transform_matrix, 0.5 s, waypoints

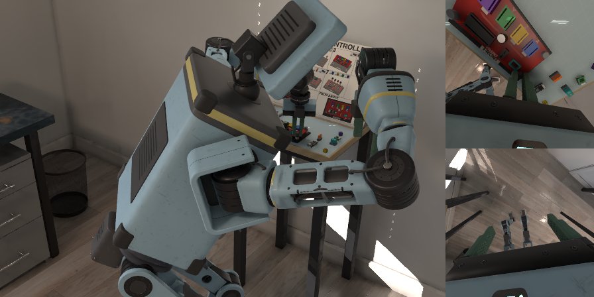R 411 -132 1102, 0 0 -100, 0 -100 0, 110. L 390 420 853, 0 0 -100, 98 -20 0, 11. Base. Camera -87 -1296 1757, 11 87 -48, 99 -12 0
right matrix: 1.000 -0.001 0.000 0.411 -0.001 -1.000 0.000 -0.132 0.000 0.000 -1.000 1.102; gripper: 0.110
left matrix: 0.202 0.979 -0.001 0.390 0.979 -0.202 -0.001 0.420 -0.002 0.000 -1.000 0.853; gripper: 0.011
base: 0.000 0.000 0.000

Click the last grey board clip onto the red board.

right matrix: 1.000 0.000 0.000 0.411 0.000 -1.000 0.000 -0.132 0.000 0.000 -1.000 1.102
left matrix: 0.202 0.979 0.007 0.391 0.979 -0.202 -0.006 0.420 -0.005 0.008 -1.000 0.853; gripper: 0.026
